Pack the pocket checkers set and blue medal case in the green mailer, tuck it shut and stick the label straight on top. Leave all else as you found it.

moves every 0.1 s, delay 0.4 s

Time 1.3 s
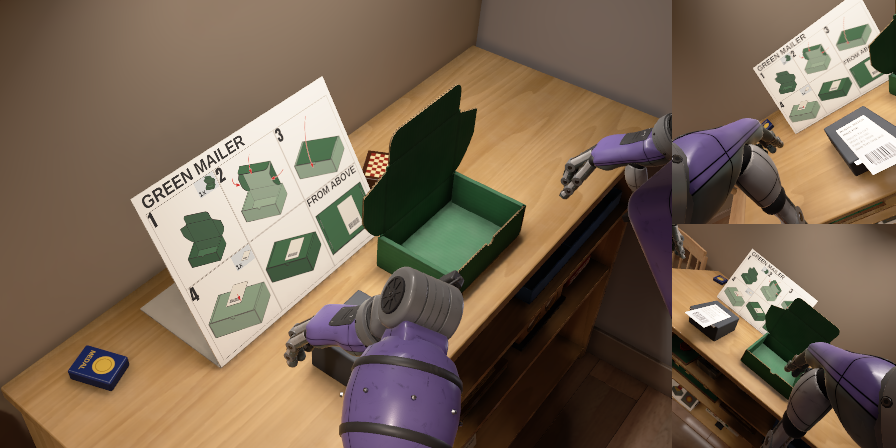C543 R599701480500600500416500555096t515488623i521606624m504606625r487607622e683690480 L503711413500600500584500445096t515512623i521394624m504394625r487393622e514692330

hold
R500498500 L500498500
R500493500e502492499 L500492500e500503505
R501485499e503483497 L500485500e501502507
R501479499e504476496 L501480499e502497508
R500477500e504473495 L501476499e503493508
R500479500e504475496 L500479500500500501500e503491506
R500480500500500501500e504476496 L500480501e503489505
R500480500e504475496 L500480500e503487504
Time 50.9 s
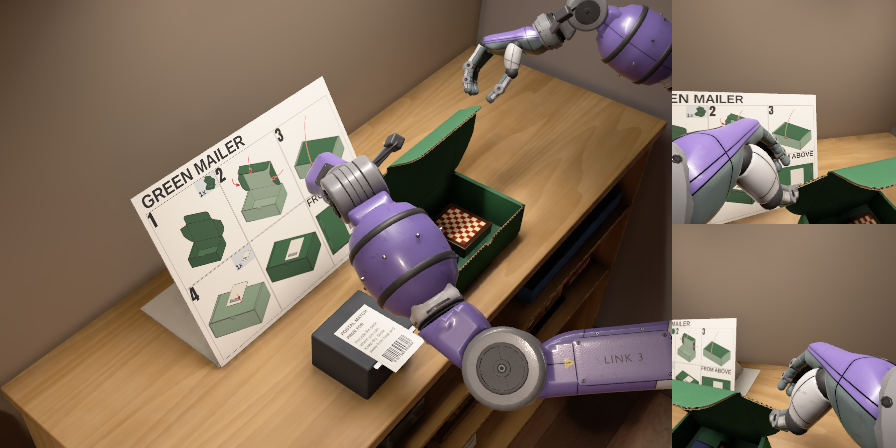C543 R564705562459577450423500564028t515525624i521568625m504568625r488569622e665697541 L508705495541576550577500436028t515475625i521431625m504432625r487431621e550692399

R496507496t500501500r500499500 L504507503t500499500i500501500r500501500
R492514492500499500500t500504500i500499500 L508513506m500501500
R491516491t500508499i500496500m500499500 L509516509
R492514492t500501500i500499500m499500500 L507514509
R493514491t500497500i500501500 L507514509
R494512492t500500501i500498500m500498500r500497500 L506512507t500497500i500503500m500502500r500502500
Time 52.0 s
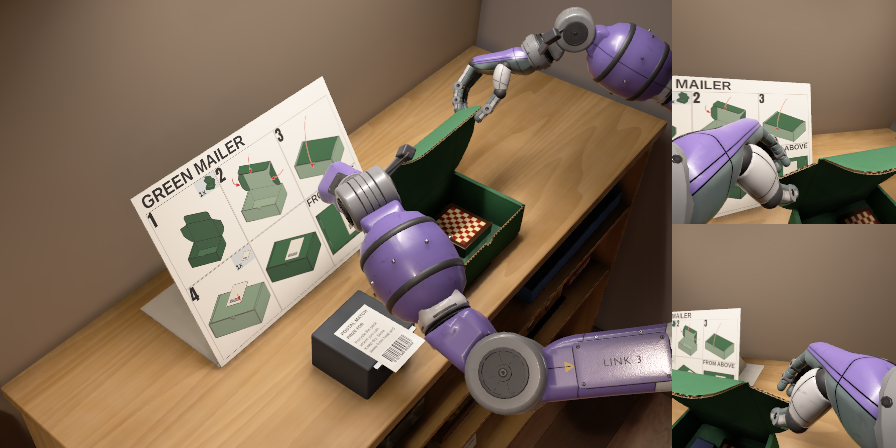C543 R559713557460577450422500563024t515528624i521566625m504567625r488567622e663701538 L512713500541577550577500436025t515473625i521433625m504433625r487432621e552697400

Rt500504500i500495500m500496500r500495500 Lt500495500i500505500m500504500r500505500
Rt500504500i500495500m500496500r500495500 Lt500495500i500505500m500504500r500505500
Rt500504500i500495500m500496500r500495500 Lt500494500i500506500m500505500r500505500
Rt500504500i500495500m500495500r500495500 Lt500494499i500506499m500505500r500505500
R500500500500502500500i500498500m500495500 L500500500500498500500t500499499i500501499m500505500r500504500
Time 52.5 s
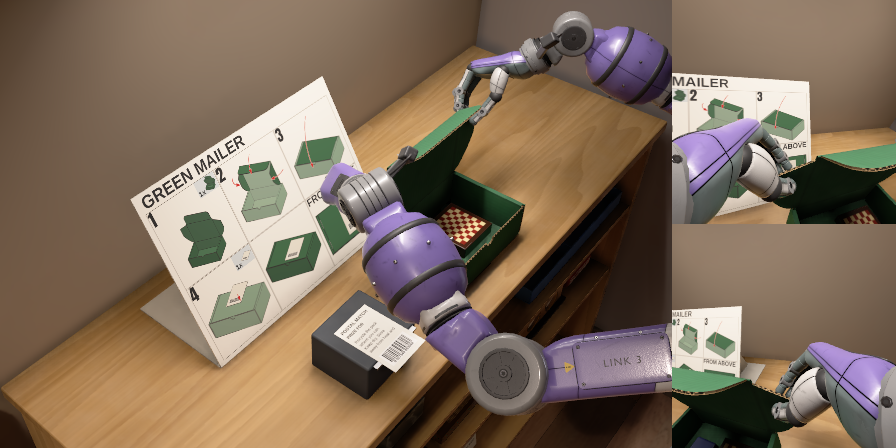C543 R559714556460577450422500563010t515534624i521559625m504560625r488559622e663702538 L513714500541577550577500436010t515465625i521441626m504440625r487441622e552697400

R502501499499509501500t500500499i500500499m500495500r500499499 L502501499501490499500t500496499i500503499m499500500r500501500
R504501497499517502500t500509497i499494498m500499499r500498499 L504501497502482499500t501487496i500506498m500500499r501502499
R505501495498521502500t501518493i499490496m501498498r500497499 L506501496502479499500t502479492i499510497m500502498r501503499
R505501494498522502500t502524490i499487495m501496497r501497499 L507501496503478498500t502475489i499513495m501505497r501505498
R505501494498522503500t502523491r501495498e511511495 L507501496504478498500t502476490
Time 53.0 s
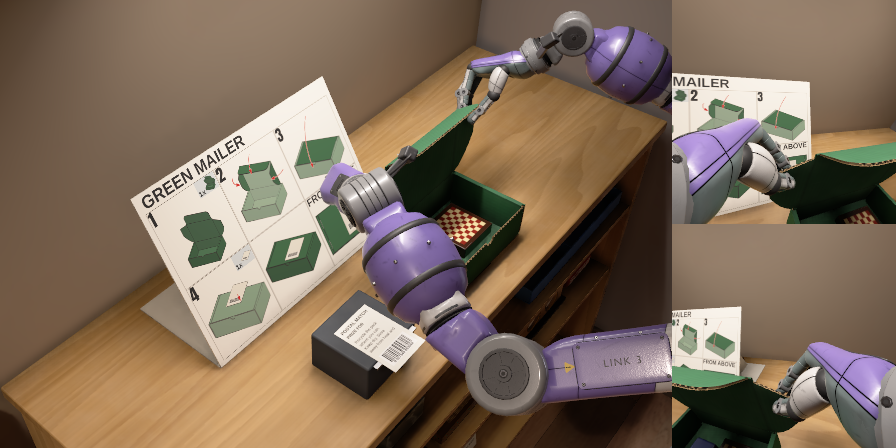C543 R559714556459577450423500564001t515538625i521553626m504554625r487553622e663702538 L513714500540577550578500437000t515462625i521447626m504446626r487447622e552698400

R505501493497523504500 L508501497504478498500r501506497
R505502491497522505500t502522491 L509502497505478499500e509515500
R504502491498522506500 L509502498506478499500
R503502490498522506500t503522491 L510502498506478499500r500505498
R502502489498522506500 L511502499506478499500
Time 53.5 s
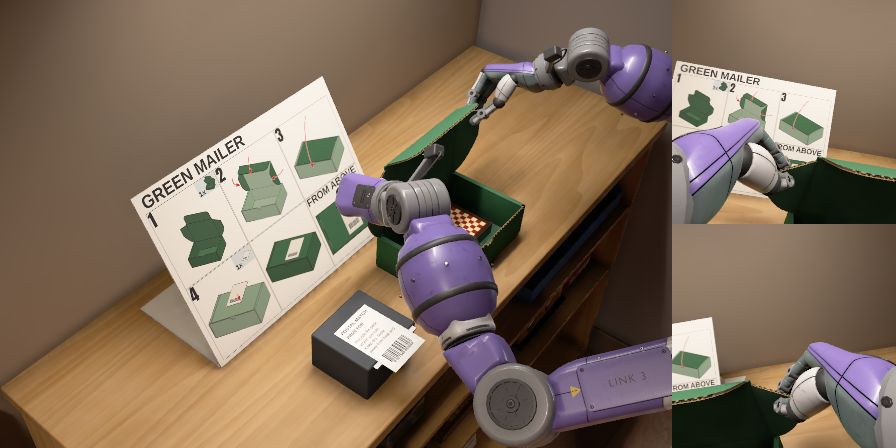C543 R561714555441573467450500587000t515539624i522551625m504553625r487554622e671707536 L515714499521573565595500469000t515460625i521448626m504446625r487445623e555704393

R501502488499522506500 L512502501506478500500
R500502486499522506500 L513502503506478500500
R498502484499521506500e479516479 L515502505506479501500e516514524
R496502483500518506500e478513480 L516502507506481501500e515511525
R493501482501513506500e480511481 L517502510506486501500
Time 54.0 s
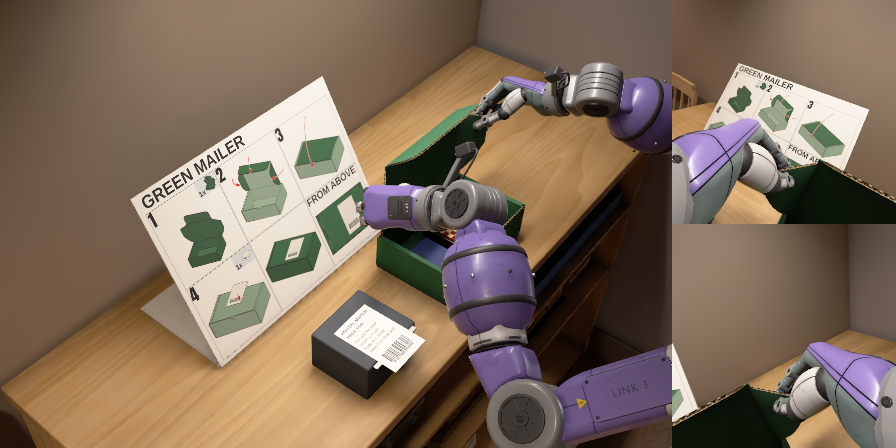C543 R563714551425566491488499599000t515539624i522551625m504553624r487554622e669717529 L519714498493566575600501508000t515460625i521448626m505446624r487445622e561713395

R493502481501509506500i498486494m500497499e485510482 L517503511506491502500
R500506482501504508500e501511486 L518506504507496503500t503478491i498516493m500504499r501503499
R508511483502500509500e518513489 L519510495508500504500
R513515483503498510500e528514489 L520515490510502504500
R513516483503498511500i496483493r500500501e531513489 L519518490510502504500
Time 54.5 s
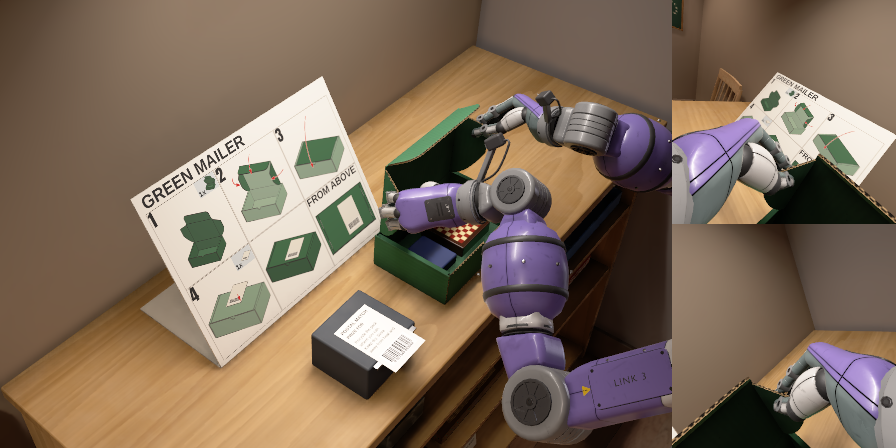C543 R562714545420557518522500598000t516540624i522553626m504552624r488551621e660725518 L525714499466557575591500541000t515459625i522446626m505446624r487448621e569720406

R512518485502497511500 L517520491509503504500
R511521486502497510500 L516523491509503504500
R511524487502497510500t501520492r501496498 L515525491510503504500
R509525489502497510500 L513526493509503503500
R508527490502497510500e524506488 L511528494509503503500
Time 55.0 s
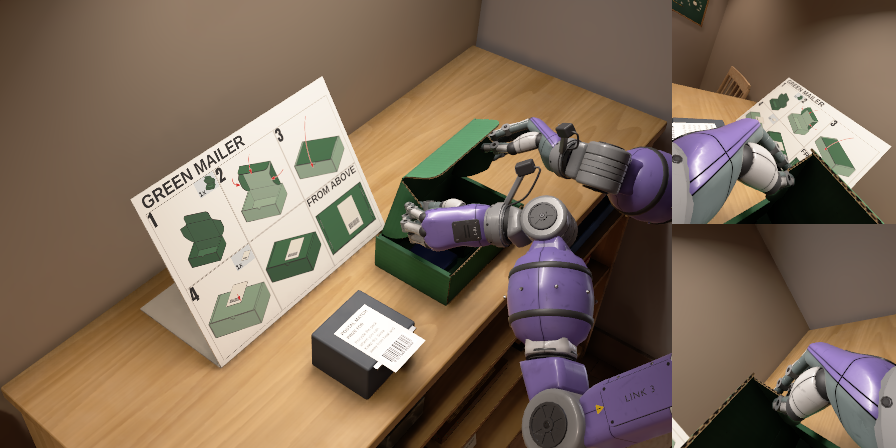C543 R567718538413542525527499596000t517540624i523555626m504553625r488550621e669731512 L533718496458541581589500546000t516459625i520444627m504446625r488449621e576728400

R506526491502498508500e519504490 L510527496508502503500
R503519494500498504500e511502493 L507520498505502501500
R500510497499498501500
R498505499t503522491m500495497r500497499 Li500517493m500507496r500503499
hold
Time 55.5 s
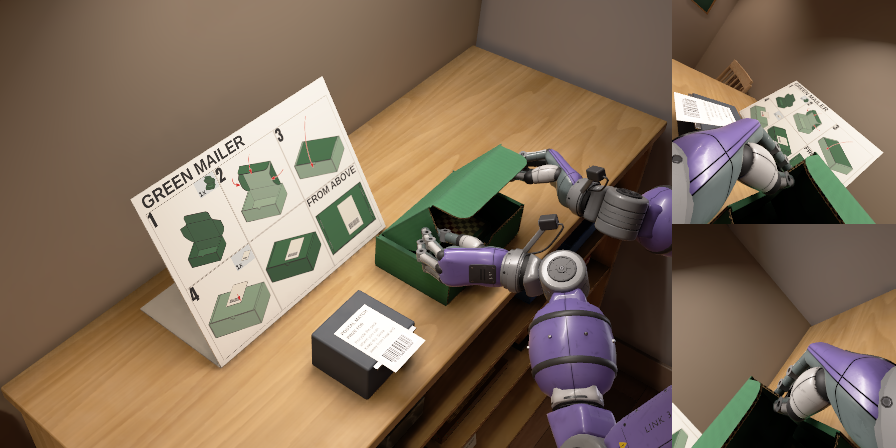C543 R573728533405521524525499597000t515539625i522554626m504554625r488552622e684736505 L539727491457522588590501544000t515459625i520445626m504445626r488447622e585734388

Rt503517494i498487495m500496498r500498499 Lt503480492i499516494m500507497r500502499
Rt501506499i499496499m500499500r500499500 Lt502482493i497514495m500505498
Rt500499500i500501500m500501500r501501500 Lt501484494i497513495
Rt500499500m500501500r500502500 Lt501485495i498513495r500501500
Rt500499499i500501499m500502500r500502500 Lt502486495i499512495m500504498
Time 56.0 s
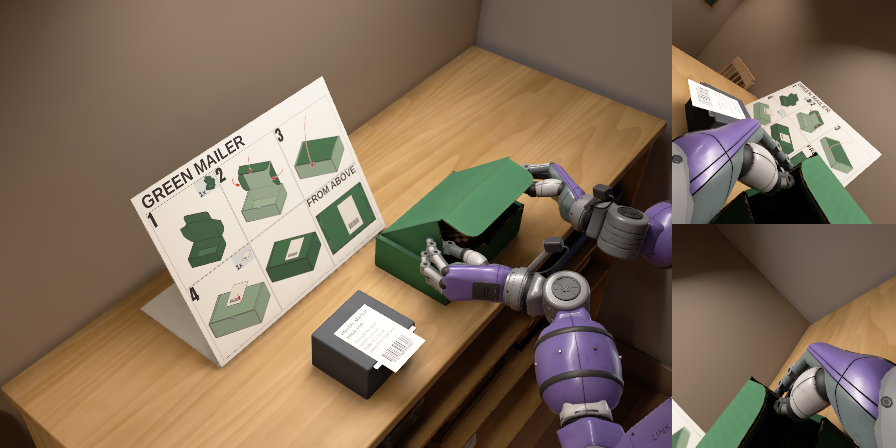C543 R575731531404516524524500597000t515539625i522554626m504554625r487551622e687736503 L540731490457516589590500544000t516460625i523445626m504445625r487448621e587735385

Rt500498499i500501499m500503500r500503500 Lt502487495
Rt500494500i500508500m500506500r500507500 Li500511496
Rt500493500i500509499m501509500r501507499 Lt502488496
Ri499507499m501506500r500508499
Ri499501499m500502500r500506500
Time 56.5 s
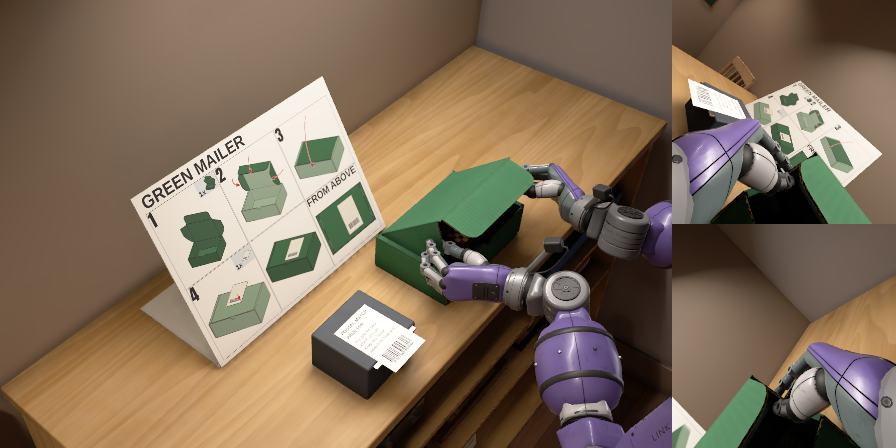C543 R574732531404517523523500597005t515537625i522557626m504557625r488553622e687736503 L540731490457516589590500543001t515460625i521445626m504445625r487448622e587735385

R501500499t500498500i499500500m500501500r499505500 Lt501488496m501502499r501501500
R508500494499497497500t500493500i500505500m500506500r500509500
R516499489499493494500t500497500i500502500m500502500r500503500 L500502501
R521498490499491492500t500493500i500506500m500506500r500507500 L500502501499501500500
R521497497499488491500t500490500i500509500m500510500r500510500e530477527
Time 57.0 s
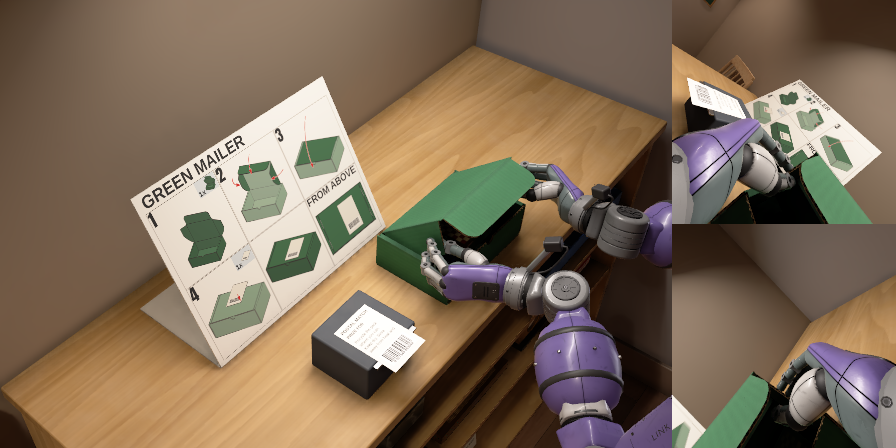C543 R574732531404517522523500597020t515530624i521565625m504565625r488563621e687736503 L541732490458516589590500543001t516461625i522445626m504445625r487449621e587735385

R521495513500482489500t500485500i500515500m500515500r500515500e536457547
R520491528500477487500t500488500m500512500e538435559
R512483530502477484500r500506500e525425559
R501475523504479482500e507428550
R492471516506480480500r500501500
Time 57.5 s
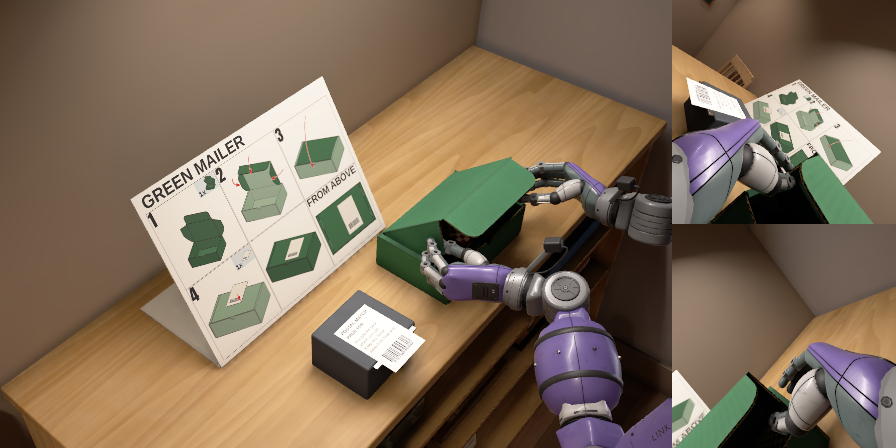C543 R583732527405529507507500600041t515519624i521575625m504575625r488576621e697731510 L541732490458517589591500542001t516461625i522445626m505445625r488449622e587735385

R488469512507481480500
R486467510508482479500
R485470506508483480500
R480475494509484481500
R476483480510485484500
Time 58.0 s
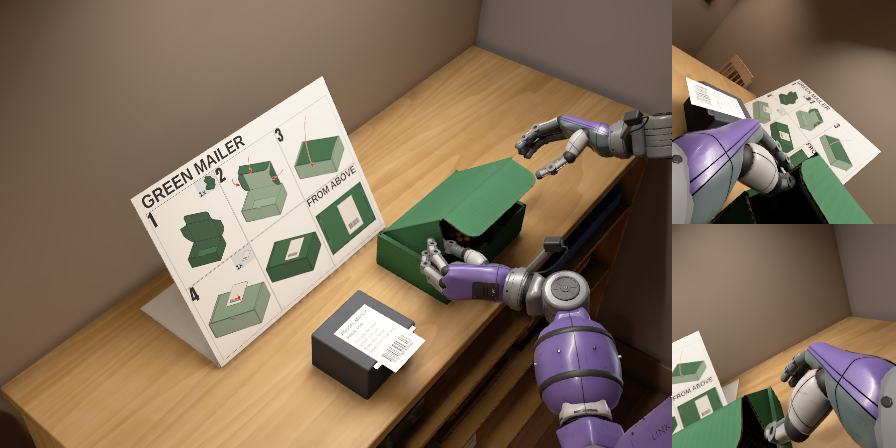C543 R585722538422558476468497595060t515510624i521584625m504584625r488584621e706698536 L541732490458517589591500542001t516461625i522445626m505445625r488449622e587735385

R471490467512487486500
R469495460513490488500
R467496456513491489500e435502496
R467496456513491489500e434496492
R467496456514491489500e434493486
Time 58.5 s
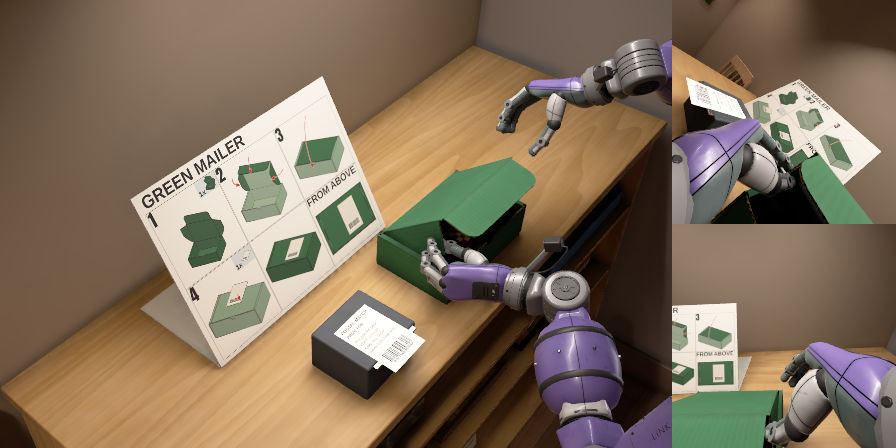C543 R576710534454583470442497581060t515510624i521584625m504584625r488585621e688689544 L541732490458517589591500542001t516461625i522445626m505445625r488449622e587735385

R469498457513491490500e438491481 Lm500502500r500502499
R473501463511492490500
R479506472509494489500 Lt500491497i499508497m500501499r500501499
R486511483505497489500 Lt500497499i499503499m500500499r500501500
R493517493502499490500 Lt500501500i500499500m500499500r500499500
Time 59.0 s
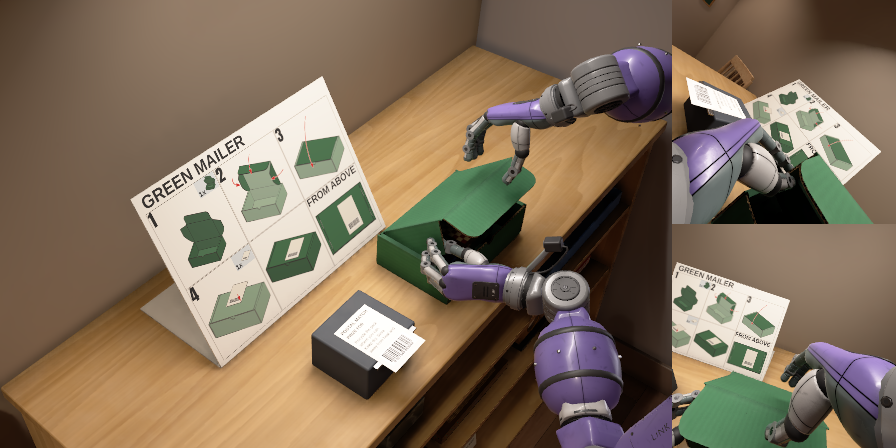C543 R560709512476596486428492569060t515510624i521584625m504584625r488585621e654690541 L541732490458517589591500542001t516461625i522445626m505445625r488449622e587735385

R496519497501500490500 Li500498500m500498500r500498500
R496518498501501490500 Lt500501500i500498500m500498500r500497500
R497511498 Lt500502500i500498500m500497500r500496500
R499504499500500498500 L501499499499501499500t500506499i500494499m500494500r500492500
R501501500t501500500 L506497494492505497500t499510499i500490499m500489500r500489500
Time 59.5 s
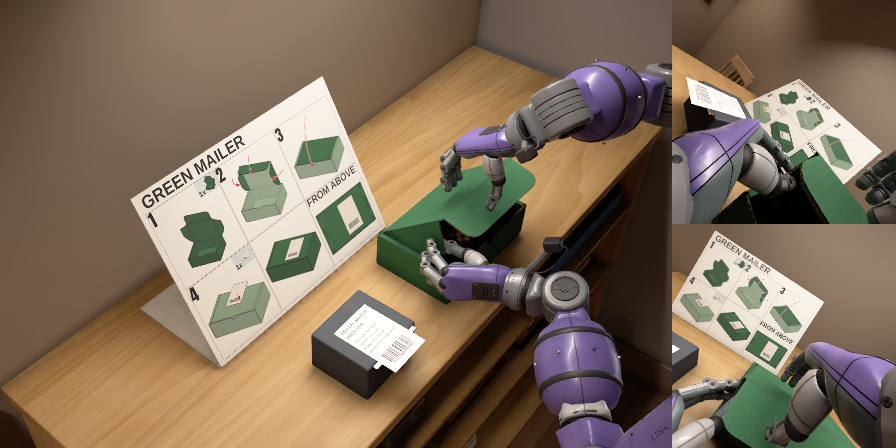C543 R553714502497600496422500563060t515510624i521584625m504584625r488585621e634687531 L541732490458517589591500542004t516463625i522444626m505444625r488449621e587736385

L511496489485509495500i499492499m500492500
L510497487483513495500t499505500i499496500m500497501r500493500
Rt501499500 L505500489484516495500
L494503492486521497500
L486505495488524499500
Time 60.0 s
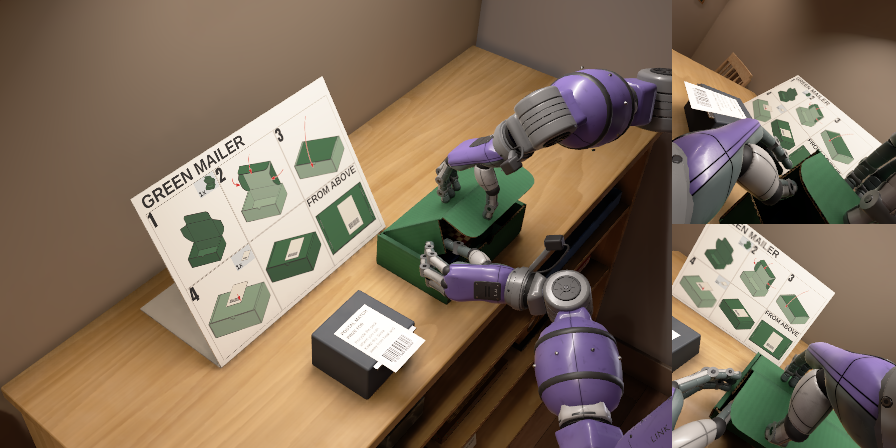C543 R552718501504600497423505563060t515510624i521584625m504584625r488585621e630687528 L543732489463525590593500538020t516470624i522435625m505435625r488438621e586735384

L481506496490525499500e465458474
L481507496491525499500e468456479
L486508499494517499500e480471490
L493510502e493491500
L498512503499502500500
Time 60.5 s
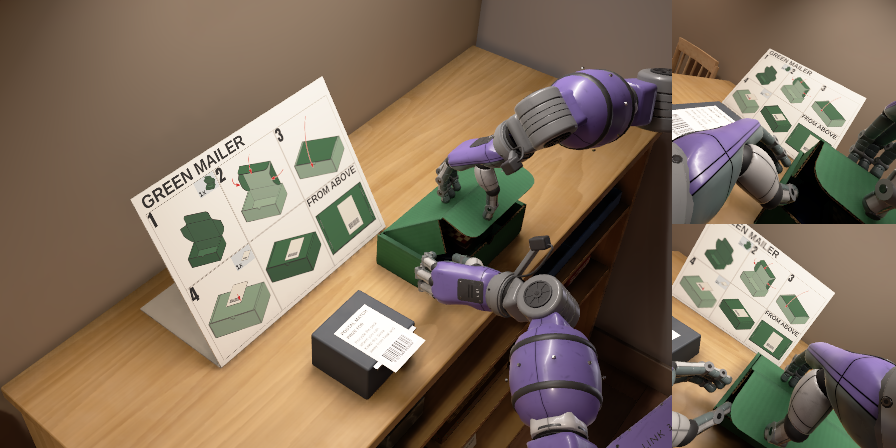C543 R552718501504600497423505563060t515509624i521584625m504584625r488585621e631687528 L543734484496550587600501504025t515473624i521433625m505434626r488433621e573723371

L499511501
Rt499500500 L500508500
Lt496500500
Lt494500500
Lt493500500
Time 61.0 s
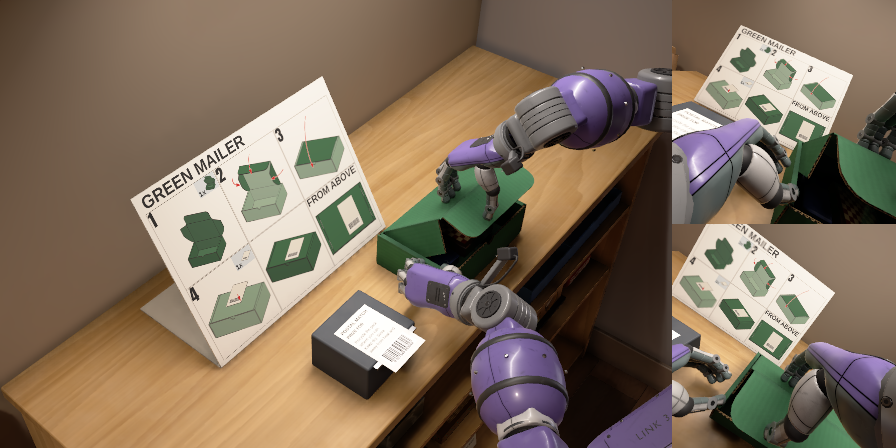C543 R552718501504600497423505563060t516509624i521584625m504584625r488585621e631687528 L539739484514556582599500484024t517473624i521433625m505434626r488433621e565712366

Lt492500500
Lt491500500
R499501501t500501500 Lt490500500
Lt490500500
R499501501 Lt489500499
Lt489500499
Lt488500499
Lt488500499
R500503501503500503500 Lt487500499
R501508501507501508500 L499507500
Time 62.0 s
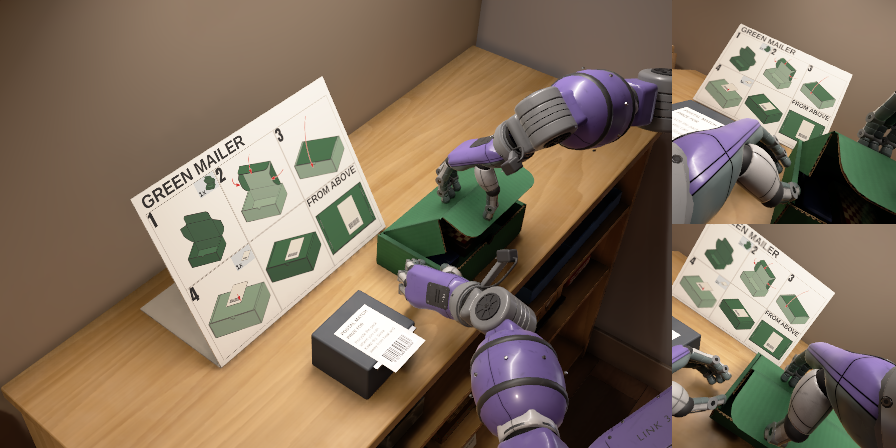C543 R552718501504600497423505563060t515509624i521584625m504584625r488585621e631687528 L539739484514555582599500483024t518472625i521433625m505434626r488433621e565712366

R502512501510501512500t499501500 Lt487500499
R502514500511501513500t499501500e510510504
R501515501510501512500 Lt486501499
R498515503508500509500
R495515505505500506500
R493514506503500504500 Lt485501499
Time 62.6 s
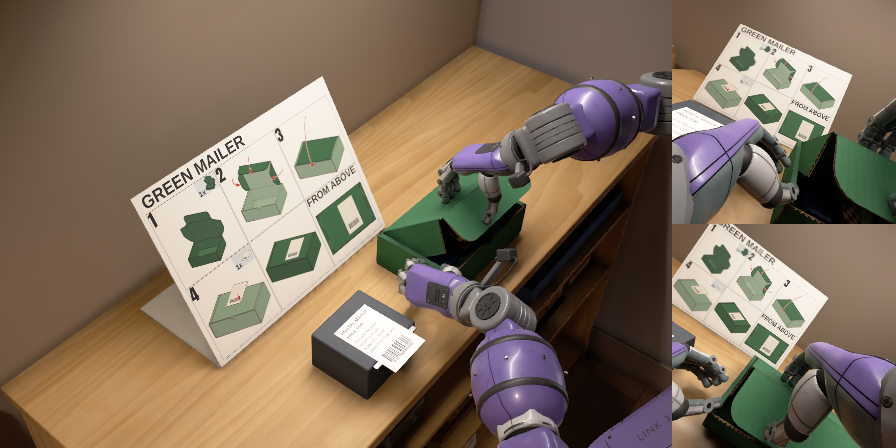C543 R553721502494600505424492564060t516509624i521584625m504585625r488585621e633690529 L539739484514555582599500483024t517472624i521433625m505434626r488433621e565712366

R492513508501500501500
R491513509498500498500t499502500 Lt485501498
R493513506 Lt485501498
R497514502t499504500
R502514499499500498500 L498504498
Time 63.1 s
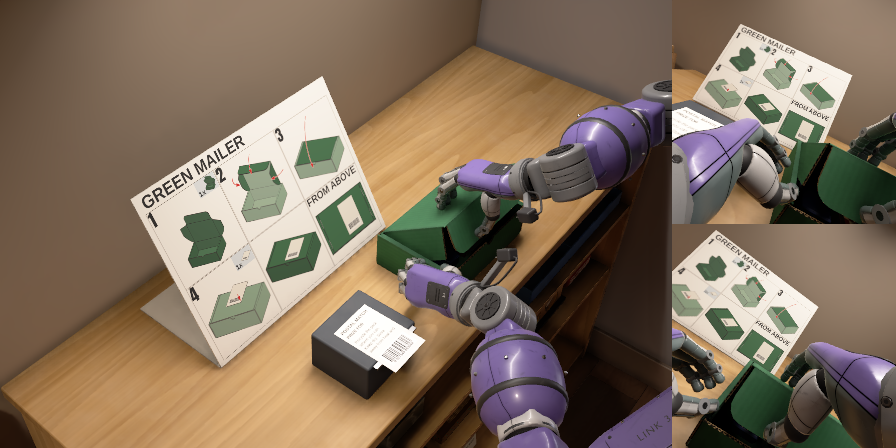C543 R551727503479596517426473562061t515508624i521584625m504584625r488585621e636694530 L539739484514555582599500483024t517472624i521433625m505434626r488433621e565712366

R505514496496500495500t500504500i500499500r500499500 L496498496t484501499
R506513495494500492500t500502500i500499500 L493492494498500501500
R506509494493500490500t500501500i500499500m500498500r500501500e497497499 L493488494498502503500t493501499
R506505494492500490500t500501500i500499500m500498500e496495499 L493486495496507507500t509500501
R506503493491500491500t500498500i500501500m500498500r500503500e496496499 L492487496492514512500t513500502
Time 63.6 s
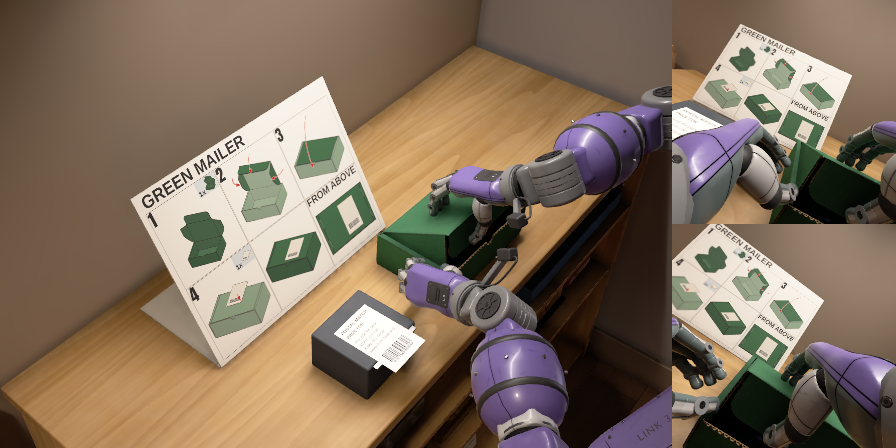C543 R549732505481597515426476563065t514506624i521585625m504587625r488585621e636696529 L539738484514555582599499483023t515472624i521433625m505434626r488433621e565712366

R506505494493500492500t500497500i500502500m500499500r500503500 L490488496489519516500t511499501
R505507495t500496500i500503500m500499500r500503500 L490489497488521517500
R504509496m500499500 L492489497489520516500
R504510497r500502500 L492489496489520517500
R503509498r500501500 L494490489489516518500t500502500i500498500m499498500r500498500
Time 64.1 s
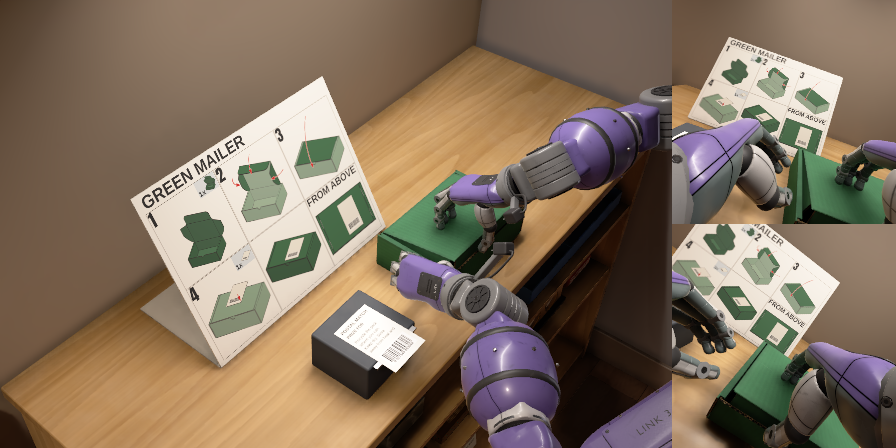C543 R553736501496600503424495564068t514506624i521586625m504590625r488586621e635695528 L536733481517562576596507473025t510474624i521434625m505434626r488433621e560704363

Rm500496501 L498492479492510519500
L504496467496502519500t500502500
L507497455499494520500e522498458
Rm500495501 L509497450501490521500e527497455
R501504499 L510497448503489522500e529492457
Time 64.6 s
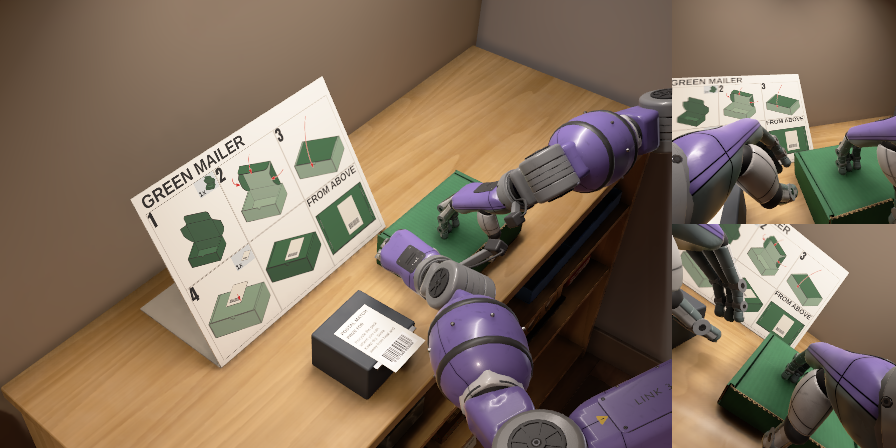C543 R555739500499600501424499564074t514502624i521589625m504593625r488589622e635697528 L531728478516582555575526439024t515473624i521433625m504434626r488433621e553686362

Rm501494500 L511499447503488522500
L511498447503488522500
Rm501493500 L511498449503489522500
Rm500494501 L511498448503489522500
Rm500494501 L508498459503491517500
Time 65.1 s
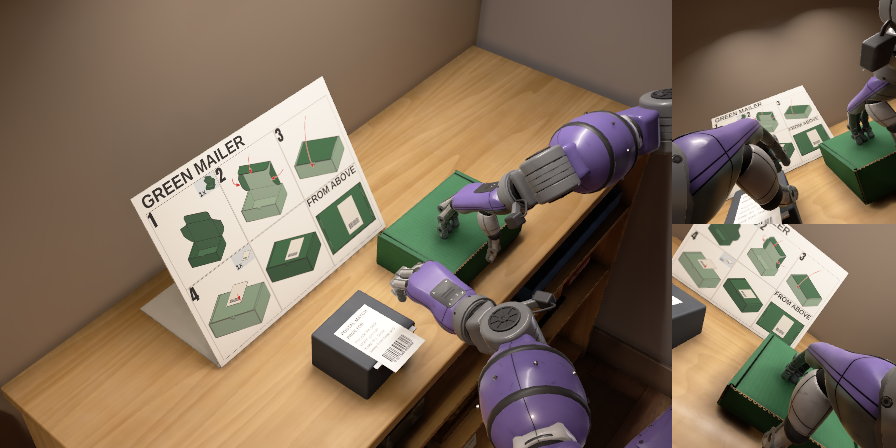C543 R555739500499600501424498564074t514502624i521589625m504593625r488589622e635697528 L533726455480583552566550444028t515475624i521432625m504432626r488431621e564683342

Rm500494501 L504499481502496508500
hold
hold
hold
hold
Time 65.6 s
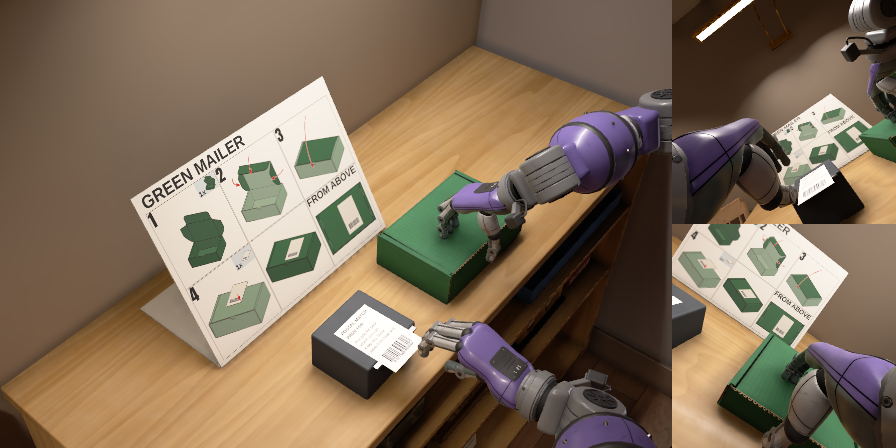C543 R555739500499600501424498565073t514502624i521589625m504591625r488589622e635697528 L538724428442566548551575459028t515475624i521432625m504432626r488431621e574673330

R502491499m500494500 L493516504t500499500i500501500r500501500
R502478500t501504500i500496500r500497500 L486530509
R502470506499496499500t501510500i500491500m500494500r500491500 L482534513
R506473513499491499500t501513500i500487500m500491500r500488500 L480527514
R511478523500482500500t500513500i500488500m500488500r500488500 L480516515
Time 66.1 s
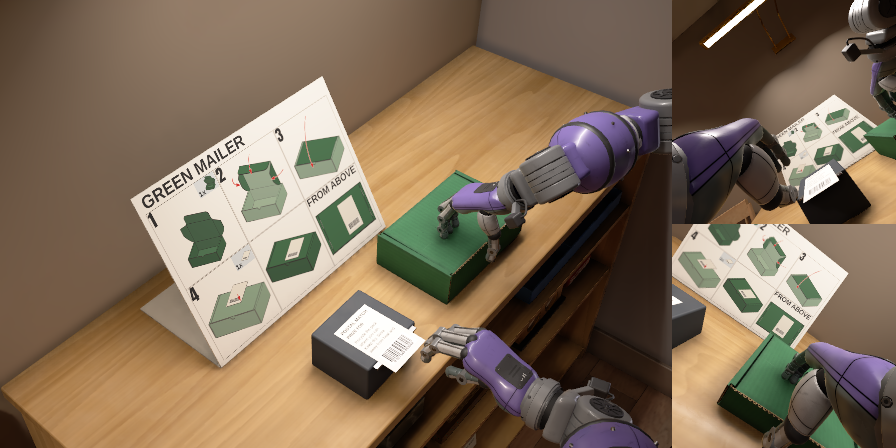C543 R555738499499600501424498564073t514502624i521589625m504590625r488589622e635697528 L538724427440564548550577460028t515475624i521432625m504432626r488431621e574673330

R515483531500475500500t500511500i500489500m500488500r500489500e539484528 L480507516
R517485535499472500500t500510500i500495500m500495500r500495500e544483527 L483502514e493509511
R518486535499472500500t500499500i500500501r500496500e543484522 L488500510t500497500i500503500m500504500r500502500
R518486536500471500500t500503499i500497499m500498499 L494500505t500495500i500505500m500506500r500504500
R518486536500471500500t500501500i500498500m500498500 L498500501t500495500i500505500m500506500r500504500
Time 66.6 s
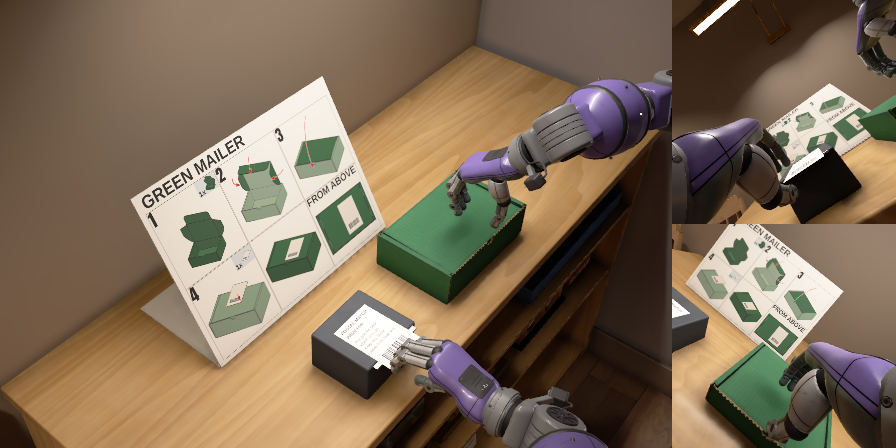C543 R558726506500600501413500549043t515516624i521574625m504575625r488575622e640691534 L527738434440564548550577460027t515474624i521432625m504432626r488432621e572687336

R517485536499471500500t500504500 Lt500496500i500506500m500506500r500504500
R517486536500472500500t500504500i500498500m500499500 L500500500t500496500i500506500m500506500r500504500
R517487535500472500500t500501500i500500501 Lt500496500i500506500m500506500r500504500
R516487533500473500500t500502500i500498500 Lt500496500i500506500m500506499r500504500
R510492520500482500500t500500501i500501500 Lt500495500i500506500m500506499r500504500
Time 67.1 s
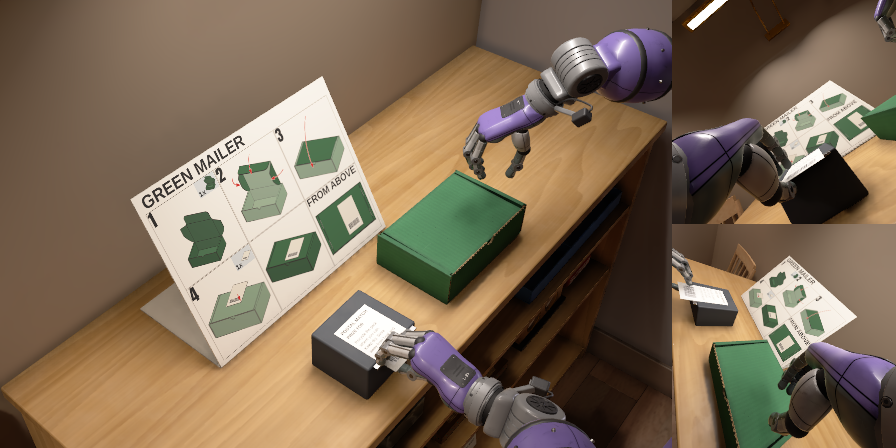C543 R568718525500600500400500499032t515522624i521569625m504569625r488570622e661683545 L523738438440564548550577460016t515469624i521437626m504438626r488436621e569690339

R504497507500493500500m500501500 Lt500495500i500506500r500504500
Lt500497500m501500500r500504500
Lt501494498i500505498m501502499r500509500
Lt501487495i499508496m501504498r500508500
Lt502483493i499510495m500506497r500506500
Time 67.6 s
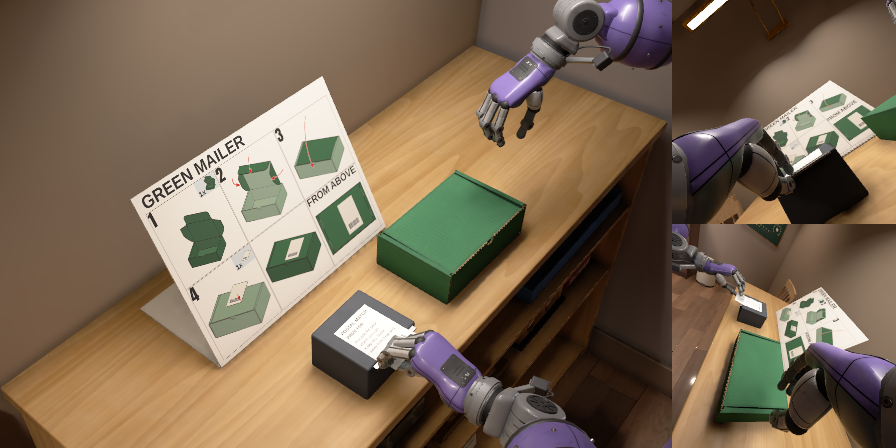C543 R575712539500600500409499459029t515525624i521568625m504569625r488570622e667680546 L523738438440564548550577460002t515464625i521446626m503447626r488443621e569690339

L500500500t501485494
L499495501i499511496
L498488502m501507497
L497482502t501488495
L497479502
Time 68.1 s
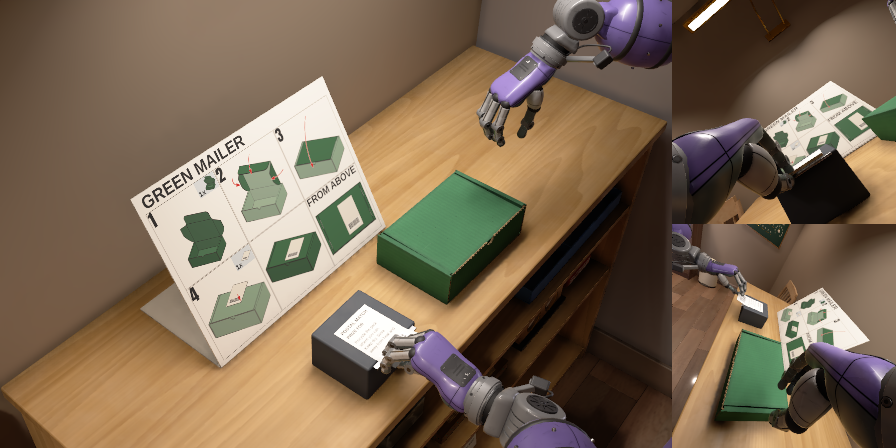C543 R575712539500600500409500458030t515525625i521569625m504570625r488570622e667680546 L523737438440564548550577460000t515460624i521447626m504447625r488452622e569690339

L497473502
L498469503
L499466503
L502468505501500501500
L513478512505500506500
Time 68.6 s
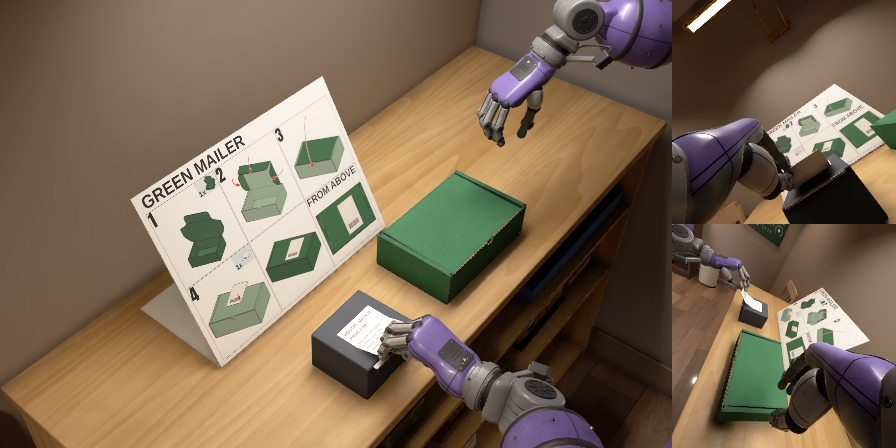C543 R575712539500600500409500458030t515525625i521569625m504570625r488570622e667680546 L522730439440564548550576460000t515459623i521449625m505448625r488453622e569687338

L524489520508501511500
L530496527510501512500e494535521
L530498533509501510500e493539527
L525500539506501506500e493540534
L521502544t501489497
